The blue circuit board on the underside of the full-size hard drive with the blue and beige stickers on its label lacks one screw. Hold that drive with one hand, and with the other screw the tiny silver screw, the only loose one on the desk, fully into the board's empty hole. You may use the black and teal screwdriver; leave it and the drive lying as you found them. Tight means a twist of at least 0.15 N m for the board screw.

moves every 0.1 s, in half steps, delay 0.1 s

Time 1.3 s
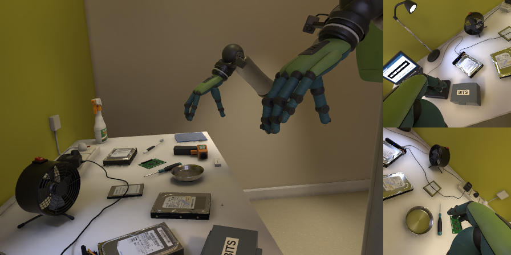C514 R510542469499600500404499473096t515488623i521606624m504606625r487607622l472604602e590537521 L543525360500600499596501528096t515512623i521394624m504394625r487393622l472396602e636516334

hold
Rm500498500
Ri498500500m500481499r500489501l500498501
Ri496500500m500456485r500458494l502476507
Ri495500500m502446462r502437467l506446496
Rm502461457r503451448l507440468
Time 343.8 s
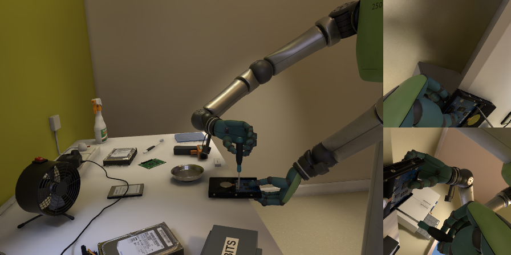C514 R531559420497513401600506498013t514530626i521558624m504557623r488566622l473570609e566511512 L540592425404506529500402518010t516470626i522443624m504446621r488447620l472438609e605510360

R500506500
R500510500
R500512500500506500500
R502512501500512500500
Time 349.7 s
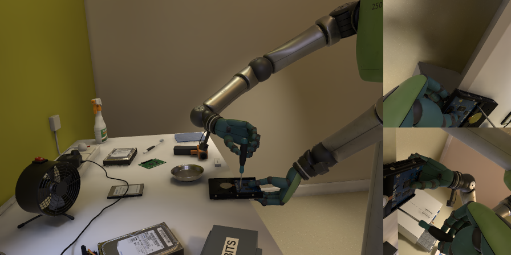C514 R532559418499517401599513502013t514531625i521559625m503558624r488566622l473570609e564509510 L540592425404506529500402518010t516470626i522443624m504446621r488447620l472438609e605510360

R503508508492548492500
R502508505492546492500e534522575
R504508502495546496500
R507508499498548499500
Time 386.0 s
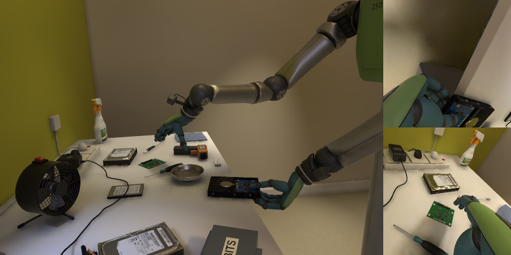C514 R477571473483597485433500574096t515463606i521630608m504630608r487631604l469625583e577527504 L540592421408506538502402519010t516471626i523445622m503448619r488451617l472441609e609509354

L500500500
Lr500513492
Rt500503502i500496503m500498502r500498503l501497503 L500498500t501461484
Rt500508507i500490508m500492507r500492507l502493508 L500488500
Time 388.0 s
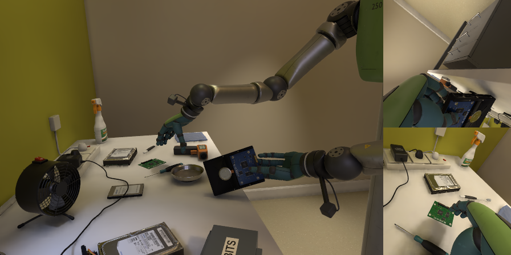C514 R477571473483598485432499573096t515479618i521615619m504615620r487616616l472613596e577527504 L540572418406499533471452417009t518469626i522443622m503448619r490451618l472441609e638521337

R523494481512470498500 L499494497552494485500r500507496
R527492477513464499500 L499496497551494482500r501507494
R530490476515460500500 L501498498551494482500t494466486r502505495e510526522
R531490474515460500500 L501498498551494482500r502504495
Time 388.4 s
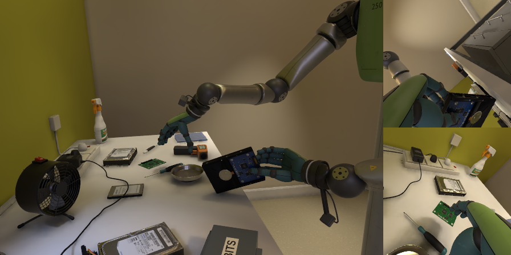C514 R482570469486599491418494557096t515479618i521615619m504615620r487616616l472613596e580530508 L539571417404500528472492404009t518469626i522443622m503448619r487453617l472441609e643529342

R531492474515460500500e506504531 L499498497551494482500t493467487
R532492475515460500500 L500502496551494482500r502505496
R532490476516460498500 L499502497551494482500r502506497
R532490475516460498500 L499504497550494480500t493467486r501506498
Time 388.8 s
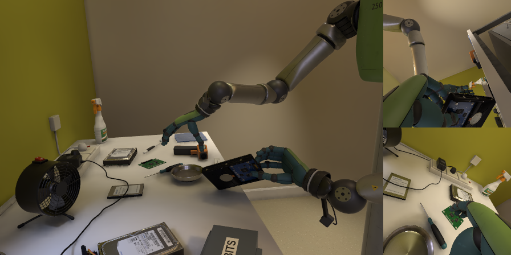C514 R489568464488599499405488528096t515479618i521615619m504615620r487616616l472613596e582531515 L539572416403504525478533408009t517469626i522443622m503448619r489452615l472441609e645534347

R530492476515462500500 L500506496550494480500t492466486r500507499
R530492476515462500500 L500508496549494482500
R532490476516460498500 L500510496549494482500t492466486r500507498
R532490475516460498500 L502510496552496481500r500507497
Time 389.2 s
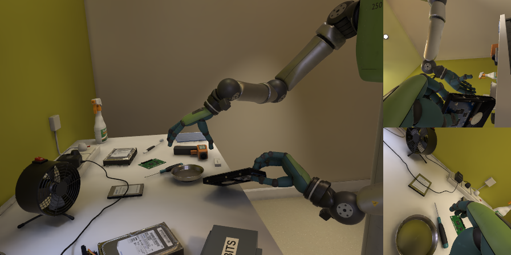C514 R496566458487599508401487497096t515479618i521615619m504615620r487616616l472613596e583531520 L539573415403511523490568427009t517470626i522444622m503448619r489452617l472441609e647540354

R532490475516460498500e493486523 L500510496552496481500r500507496
R532492475514460497500 L498514495550496480500t492466486r501507494
R532490476515460500500 L500516496550496480500t492466486r501505495
R532490475515460500500 L500516496546496483500i499514494r502504495
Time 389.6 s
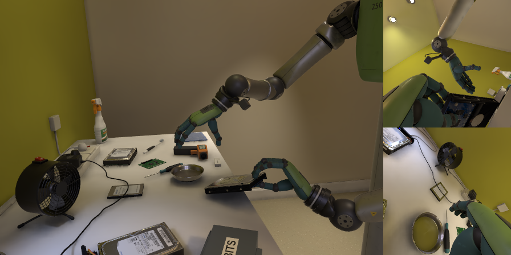C514 R503564453484597516407490465096t515479618i521615619m504615620r487616616l472613596e581529524 L539577414405517526505591459010t516471626i521444622m503448619r487453617l472441609e648544361

R532490476516460498500 L500518496541498485500
R529492478514464497500 L499524497531498487500r502506496
R526492479513468499500 L501530498522498490500t495464486i498511494r501508497
R519494486509476499500 L500528500511500494500t496464486r501509498
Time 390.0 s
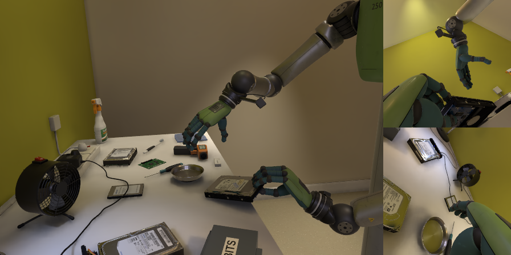C514 R510561448478595522421497438096t515479618i521615619m504615620r487616616l472613596e579526526 L539581413407520530517598489010t513472626i522447622m503448618r489450615l472441609e648547367

R512498492504484500500 L500522500t498463486i499510495r501508500
Lr500508500
R501500498 L500506500r500509499
Lt499462486r500510496
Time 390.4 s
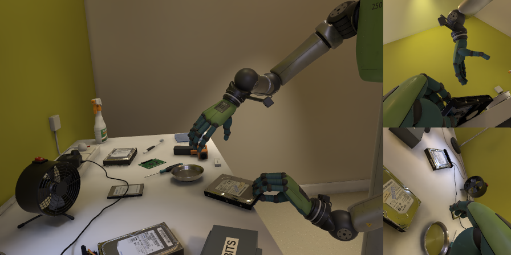C514 R513560446475594524430500428096t515479618i521615619m504615620r487616616l472613596e579525527 L539585413407519531518598494011t512474626i522446621m503448618r489451618l472441609e646547371

Lr501510493
L500502500500500496500r502508494
L500502500t499462486m502510494r503505495
Lt500462486
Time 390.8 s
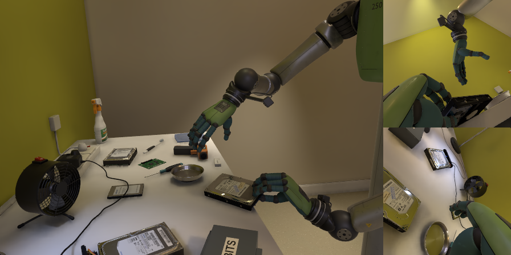C514 R513560446475594524430500428096t515479618i521615619m504615620r487616616l472613596e579525527 L539585413407519531518598494012t512474626i522446621m503449618r485452618l470441609e646547371

Lt500462486r503506495
Lm501510495r503508494
Lt501462486r503510493
L500502500500498496500m500510495r502513492
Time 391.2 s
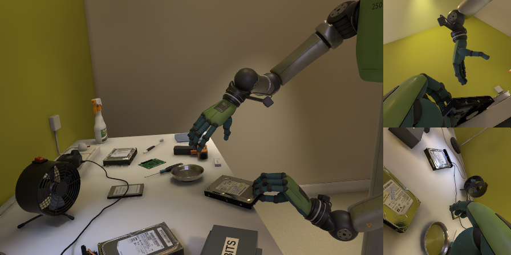C514 R513560446475594524430499429096t515479618i521615619m504615620r487616616l472613596e579525527 L539585413407519531518598494011t512473626i522447621m505447618r488449617l472441609e646547371

L498504499500494496500t502462486i498510496m499510495
L497506501500490496500
L497506501499488497500m501510494r499513493
L497510501499488497500t502462486e502504510
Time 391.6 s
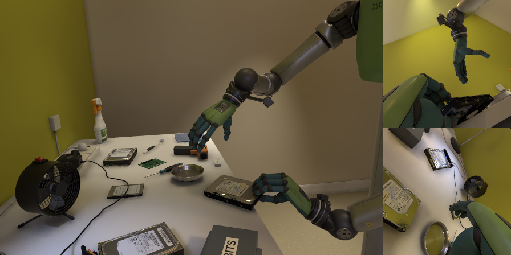C514 R513560446475594524430499429096t515479618i521615619m504615620r487616616l472613596e579525527 L539586413406519527519598495011t513473626i522446621m504447619r491450617l472441609e647548373

L498512499500490496500m499510495r499512494
L497512501t502461486m496510495
L497514501t503462486m497511494r500513493
R500500500 L498512499m501512492r502514492
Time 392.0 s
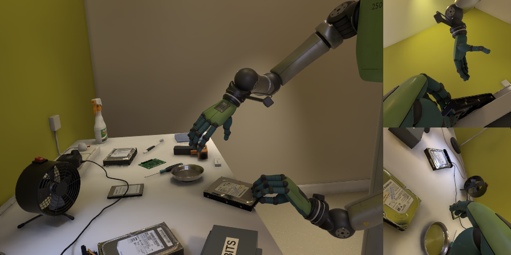C514 R513560446475594524430499429096t515479618i521615619m504615620r487616616l472613596e579525527 L539587413404519521518598496009t511470625i521446621m505446619r488449618l472441609e647549375

L499512497t505465486m503514491r504514491
Lm505515490r503514491
hold
Lt505464486
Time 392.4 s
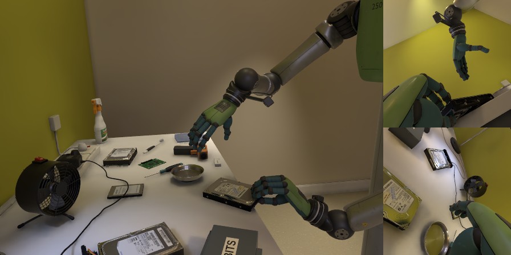C514 R513560446475594524430499429096t515479618i521615619m504615620r487616616l472613596e579525527 L539588413404518521517598495010t512471625i521446621m501446620r486448618l472441609e646549376

hold
Li499510496
Lt504463486
L500506500
L500504500
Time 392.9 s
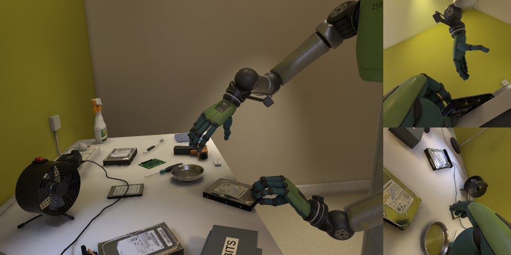C514 R513560446475594524430499429096t515479618i521615619m504615620r487616616l472613596e579525527 L539588413404518521518598495011t513472626i522446622m502445619r490448618l472441609e646549376

L497504501502498494500
L497504501502494494500
L497504501
L498506499502496494500
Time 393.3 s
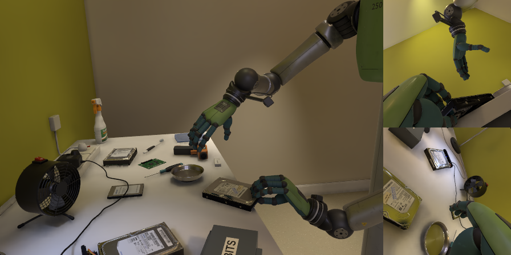C514 R513560446475594524430499429096t515479618i521615619m504615620r487616616l472613596e579525527 L538587413404518519518598495011t514472626i522446622m502446619r490448618l472441609e646549377

L498506499
L498506499
Lr500513493
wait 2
Lt501478494i499506498m502509495r499508496
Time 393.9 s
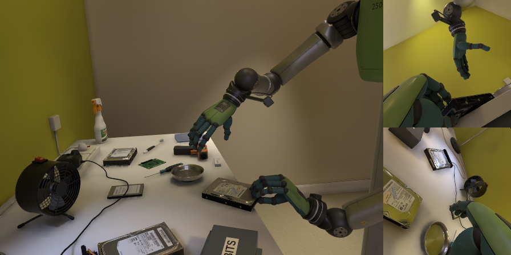C514 R513560446475594524430499429096t515479618i521615619m504615620r487616616l472613596e579525527 L538587413403519518518598496011t514472626i522446622m503446619r491448618l472441609e646549377

Lt500498500i500501500m501501500r499501500
Lt500501500i500499500m500499500r500499500l500499500
Lt500500499i500498500m499498500r501499500l500498500
Lt500500499i500498500m499498500r501499499l500497500
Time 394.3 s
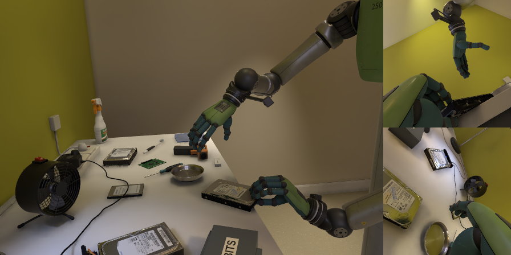C514 R513560446475594524430499429096t515479618i521615619m504615620r487616616l472613596e579525527 L538588413404520518519598496016t513476626i522444622m503445620r490446619l472440609e646549377

Lt500500499i500498500m499498500r501498500l500497500
Lt501506499i500490502m499490503r501490501l500489500
Lt502511499i500481503m499487504r500481503l500485500
Lt501511499i500480502m500483504r499477503l499484500
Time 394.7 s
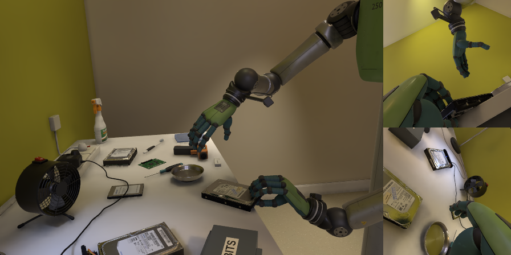C514 R513560446475594524430499429096t515479618i521615619m504615620r487616616l472613596e579525527 L538588413404521518520598496027t514479625i522437623m502437622r490440619l472432609e647549377

Lt501505499i499488501m500488502r499485502l500490500
Lt500501500m501493501r498492501
Lm501497501l501498500
hold
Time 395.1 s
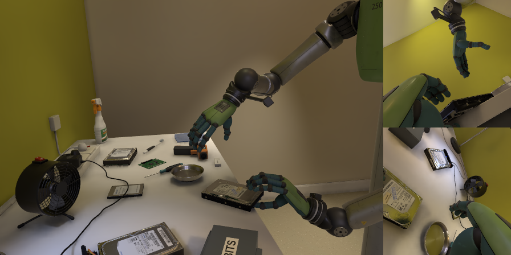C514 R513560446475594524430499429096t515479618i521615619m504615620r487616616l472613596e579525527 L538588413404521518520598497051t515487624i521421625m503421625r488421622l472418609e647549377

Lt500499500r500499500
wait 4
L503500499
L510500498
L521500496
L535500493
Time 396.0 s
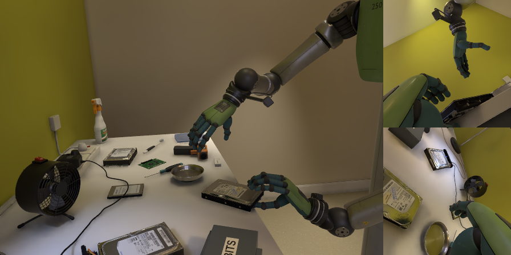C514 R513560446475594524430499429096t515479618i521615619m504615620r487616616l472613596e579525527 L539588413404521518520598497050t515486624i521421625m503421625r488420622l473418609e648549377

L547500492
L556500491
R502500496 L556498487
R507504490500498500500 L554498479
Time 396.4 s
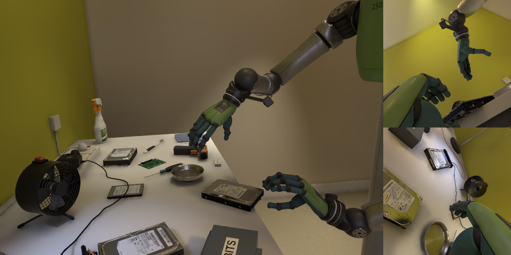C514 R513560446475594523430499429096t515479618i521615619m504615620r487616616l472613596e579525527 L550588411404521518520598496050t515486624i521421625m503421625r488420622l473418609e657550372

R513508479500494500500 L549498471
R524512464500492500500 L546496463
R531516452502490501500 L543494460500500500500
R536518446502488501500 L539494458e532484461
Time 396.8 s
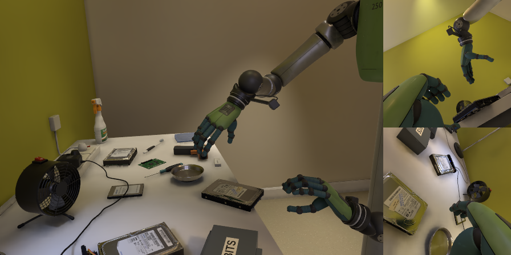C514 R517562439474594522433499425096t515479618i521615619m504615620r487616616l472613596e579526525 L561587404404521518520598496050t515486624i521421625m504421625r488420622l473418609e667549365

R537518442500488500500 L539494460e529482462
R537520442500488500500 L537494464e528484469
R537520444500488500500 L530496469e523488477
R535526443500490500500 L520496478
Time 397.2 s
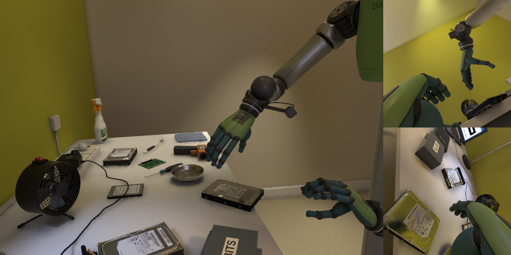C514 R525567427472594521440500420096t515479618i521615619m504615620r487616616l472613596e580529517 L569586395404521518521598496050t515486624i521421625m504421625r488420622l473418609e674545357

R528534449500492500500e506510466 L512500488
R522540459e506508470 L504500495
R512538471
R506530481
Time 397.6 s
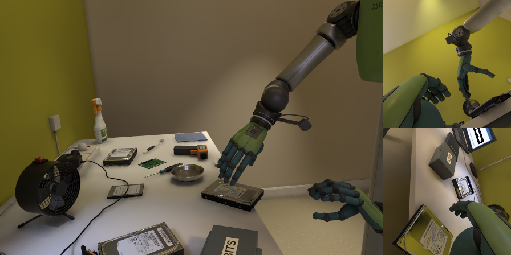C514 R531575417472594519444500417096t515479618i521615619m504615620r487616616l472613596e581531509 L571586393404521518520598496050t515486624i521421625m504421625r488420622l473418609e677544354

R502518490
R502508496
R502502501500498500500
hold
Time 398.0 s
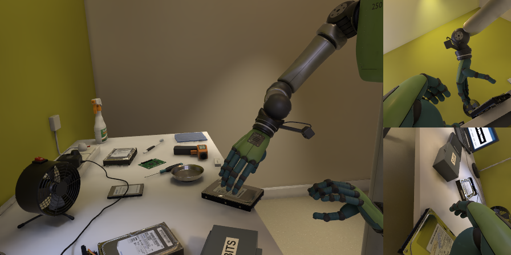C514 R531578415471594519444500417096t515479618i521615619m504615620r487616616l472613596e583533506 L571586393404521518520598496050t515486624i521421625m504421625r488420622l473418609e677544354

hold
R498506499
R496514498
R496526498500502500500
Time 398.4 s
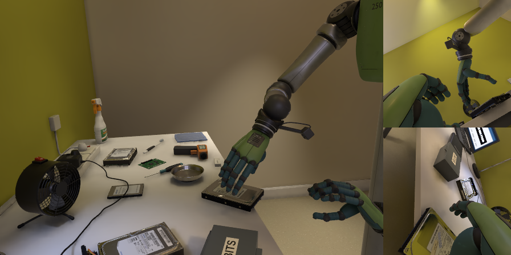C514 R531579415471594519445500417096t515479618i521615619m504615620r487616616l472613596e583533507 L571586393404521518520598496050t515486624i521421625m504421625r488420622l473418609e677544354

R496534498
R497534501
R500528500
R500520500
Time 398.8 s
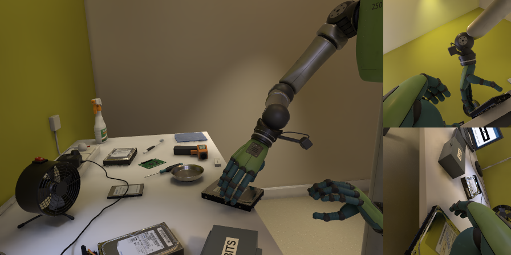C514 R530586415472594520444500417096t515479618i521615619m504615620r487616616l472613596e584534505 L571586393404521518520598496050t515486624i521421625m504421625r488420622l473418609e677544354

R500512500
R500506500
hold
hold
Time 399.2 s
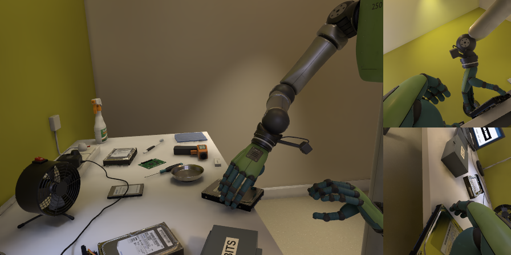C514 R530588415472594519444500417096t515479618i521615619m504615620r487616616l472613596e585535505 L571586393404521518520598496050t515486624i521421625m504421625r488420622l473418609e677544354

Rt500502501i500497502m500498502r500497502l500498502
Rt500508505i500491505m500492505r500491505l500492505
Rt500511506i500487506m500488505r500487505l501490507
Rt500512505i500488504m500488503r500488503l500493505
Rt500503501i500496501m500496501r500497501l500496502
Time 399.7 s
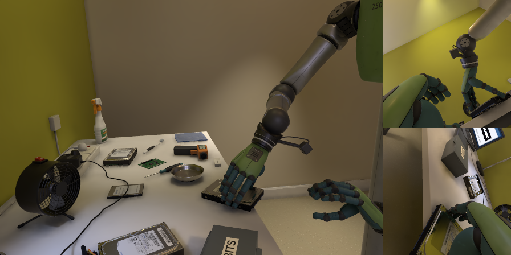C514 R530588415472594519444500417096t515486622i521604624m504605625r487605621l472603603e585535505 L571586393404521518520598496050t515486624i521421625m504421625r488420622l473418609e677544354

Rt500503501i500497501r500496500
Rt500517504i500490502m500497500r500495500l500498501
Rt501533505i499481504m500492501
Rt502548503i499474504m500487501
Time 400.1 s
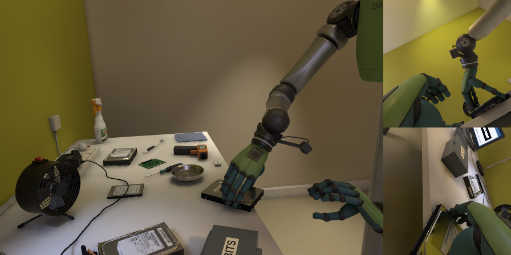C514 R530588415472594519444500417096t514488623i521602625m504602625r487599622l473596606e585535505 L571586393404521518520598496050t515486624i521421625m504421625r488420622l473418609e677544354

Rt502546502i499475503
Rt503542503i499474502m500487500r500497500l500499500
Rt503536503i499477502m500488500
Rt503532504i499480503m500489500
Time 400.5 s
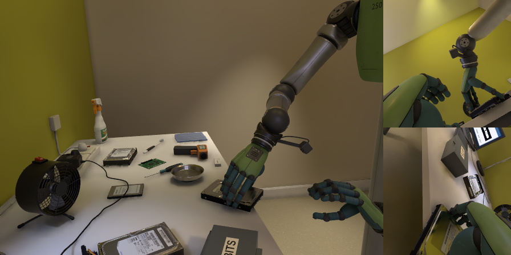C514 R530588414472594520444501417096t514490624i521602625m504602626r487597622l473594607e585535505 L571586393404521518520598496050t515486624i521421625m504421625r488420622l473418609e677544354

Rt503528504i499483503m500491500
Rt503524504i499484502
Rt503522504i499485502m500492500r500499500
Rt503525505i499483503
Rt503536504i499479503m500489501
hold
Rt503529505i499483503m500491501
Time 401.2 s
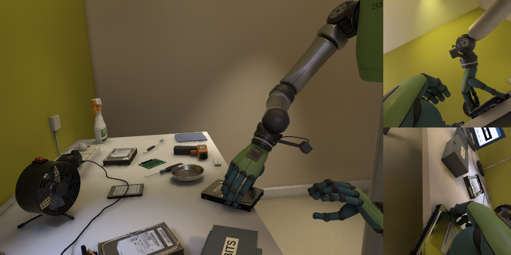C514 R530588415472594520444501417096t514489623i521602625m504602625r487596621l474592608e585535505 L571585393404521518520598496050t515486624i521421625m504421625r488420622l473418609e677544354

R498504499t503524504i499485502m500492500
R496506498t502522504
R489506495m500493500
R481506494t503528505i500485503m500493501r500501500
R475506492t503534505i500482503m500492501
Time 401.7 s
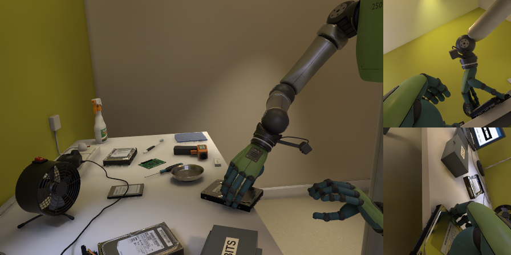C514 R529588414472594520444501417096t514488623i521601625m504601625r487595621l474592608e585534504 L571585393404521518520598496050t515486624i521421625m504421625r488420622l473418609e677544354

R474506494m500491501
R482506497i499480503
R490506498t503531505i499481503r500499500
R494506500t503529505i499482503m500491501
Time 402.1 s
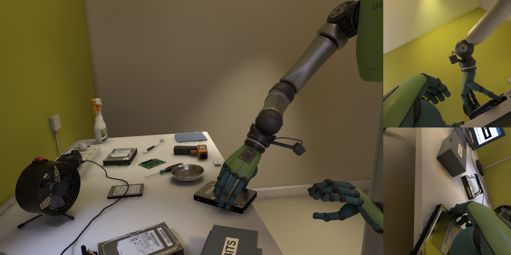C514 R525588412472594520444501417096t514489623i521602625m504602625r487596621l473592608e583533501 L571585393404521518520598496050t515486624i521421625m504421625r488420622l473418609e677544354

Rt503528505i499484503m500492501
Rt503526505i500485502m500493500r501500500
Rt503524505i500486502m500494500
R497506501
R494506500t503523504i499487502
R486506496t503523505l499503499
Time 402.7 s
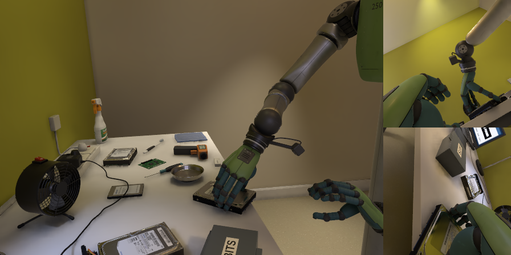C514 R524588412472594520444501417096t514488623i521601625m504601625r487595621l473592608e583533500 L571585393404521518520598496050t515486624i521421625m504421625r488420622l473418609e677544354

R474506494497498501500
R465506490500494500500t503534505i499482503m500491501
R461506490500486500500t503536505i499481503r500501500
R458506491498478499500t503532505i500482503
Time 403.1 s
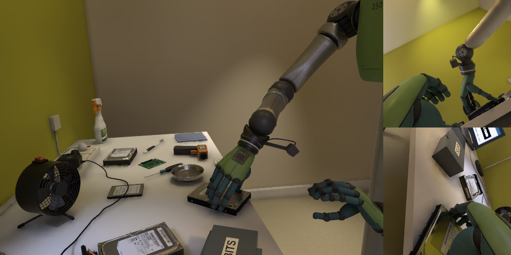C514 R519588410472594519446501416096t515488623i521601625m504601625r487595621l473595607e581530497 L571585393404521518520598496050t515486624i521421625m504421625r488420622l473418609e677544354

R456508492497474501500t502529504i500482502m500491500r500500501
R456508492499472502500t502528504i500483502m500492500
R457506495500472500500t503527504
R457506495498474499500t503535505i499481503m500490501
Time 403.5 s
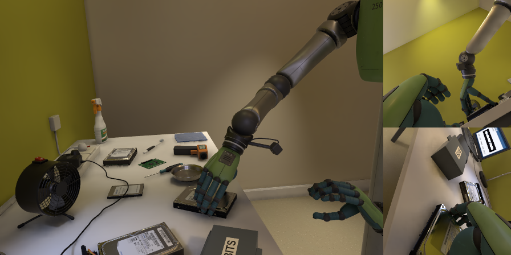C514 R511588407468594514462501408096t515489623i521601625m504601625r487596622l472595607e576524494 L571585393404521518520598496050t515486624i521421625m504421625r488420622l473418609e677544354

R458506496498476499500t502536504i499479503
R461506494500476500500t501537504
R469506496500480500500t501534504r500499500
R477506499498486499500t501531504i500480502m500490500
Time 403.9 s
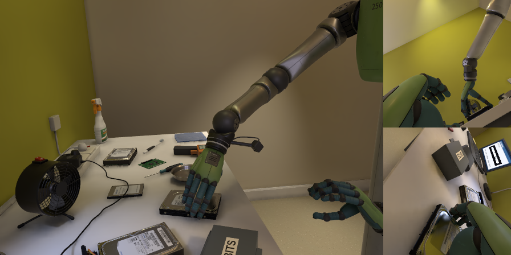C514 R502588405467594508480501402096t515489623i521602625m504602626r487596622l472595607e572518486 L571585393404521518520598496050t515486624i521421625m504421625r488420622l473418609e677544354

R485506500498490499500t501529504i500481502m500491500
R489506500499494502500t501528504i500483502
R496504500499496502500t502534505i499481503m500491501
hold
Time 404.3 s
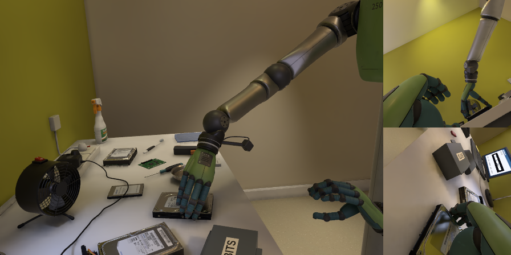C514 R498588404466594505488500401096t515488623i521601625m504601625r487596622l472595607e572515481 L571585393404521518520598496050t515486624i521421625m504421625r488420622l473418609e677544354

hold
Rt501529505i500482503
R499506502498500499500t501520504i500487502m500494500
Rt500507502i500496501m500498500
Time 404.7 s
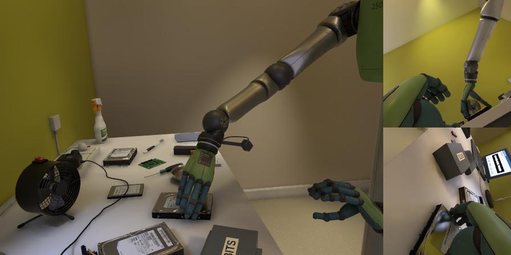C514 R498588404466594505488501401096t515489623i521601625m504601626r487596622l472595607e572515480 L571585393404521518520598496050t515486624i521421625m504421625r488420622l473418609e677544354

Rt501500500i500501500m500501500r500501500
Rt500499500i500502500m500502500r500502500l500501499
Ri500502500m500502500r500503500l500502499
Rt500499499i500501500m500502500r500504500l500503498
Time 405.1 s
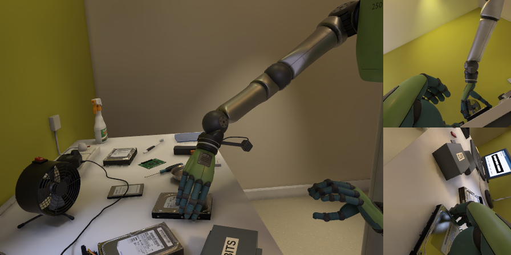C514 R498588404466594504488500401096t514486622i521604624m504603625r487596622l473595607e572515480 L571585393404521518520598496050t515486624i521421625m504421625r488420622l473418609e677544354

Rt501496498i500505498m500505498r500508500l499507497
Rt501490494i500511494m500511495r501514497l499517490
Rt500493496i500511494r501521492
Rt500497498i500505497r500513494
